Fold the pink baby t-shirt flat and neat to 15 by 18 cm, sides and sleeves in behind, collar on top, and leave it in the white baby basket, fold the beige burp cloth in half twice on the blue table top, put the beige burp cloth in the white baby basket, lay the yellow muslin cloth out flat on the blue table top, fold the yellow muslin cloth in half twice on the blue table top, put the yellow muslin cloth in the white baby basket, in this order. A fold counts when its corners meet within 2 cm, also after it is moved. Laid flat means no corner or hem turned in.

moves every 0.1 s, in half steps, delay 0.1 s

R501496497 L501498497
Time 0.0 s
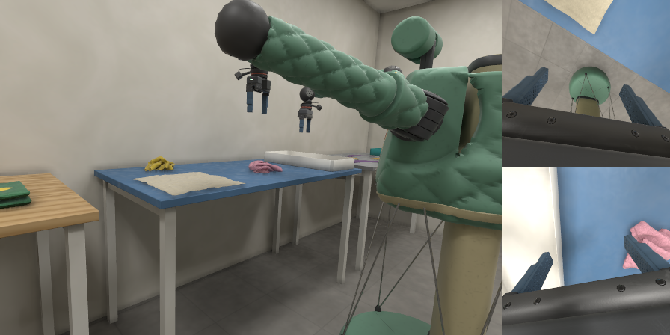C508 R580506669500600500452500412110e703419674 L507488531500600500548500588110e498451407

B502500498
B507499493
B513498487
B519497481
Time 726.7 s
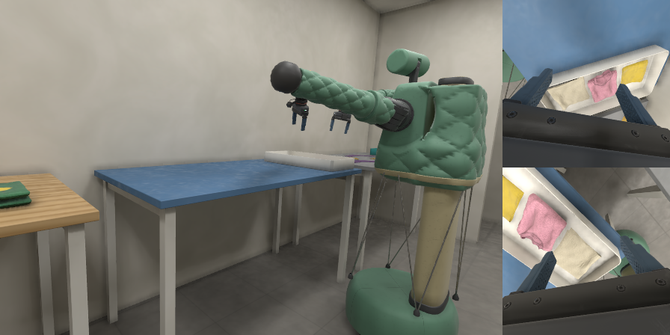C508 R652502740483598504598516513099e780435783 L569499663501594534465468588098e534454524

R524482509500508504500
hold
R504496500500502500500
hold
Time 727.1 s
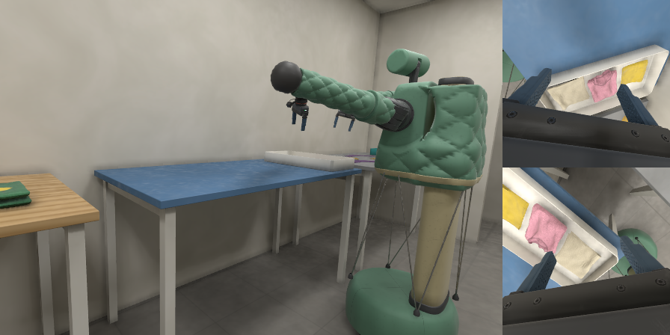C508 R656499742480598505598519508099e785438783 L569499663501594534465468588101e534454524

hold
hold
hold
hold
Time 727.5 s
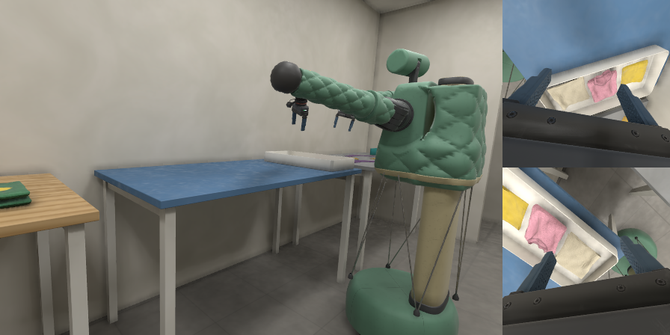C508 R656499742481598505598519508099e785438783 L569499664501594534465468588101e534454524

hold
hold
hold
hold
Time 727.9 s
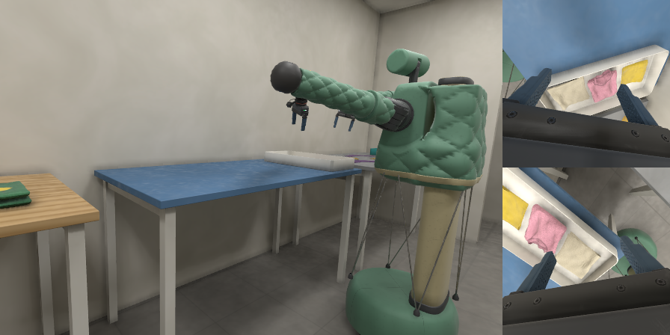C508 R656499742481598505598519508099e785438783 L569499664501594534465468588101e534454524

done
